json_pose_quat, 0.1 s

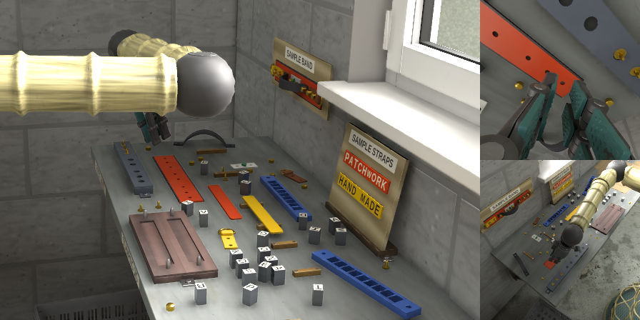R 660 136 76, 34 11 -94, -29 96 1, 18. Camera 88 -1552 612, 41 86 -32, 91 -42 4
{"arm": {"position": [0.660, 0.136, 0.076], "rotation": [0.177, -0.143, 0.973, 0.030], "gripper": 0.018}}

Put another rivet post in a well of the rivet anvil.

{"arm": {"position": [0.680, 0.122, 0.075], "rotation": [0.147, -0.216, 0.964, 0.039]}}
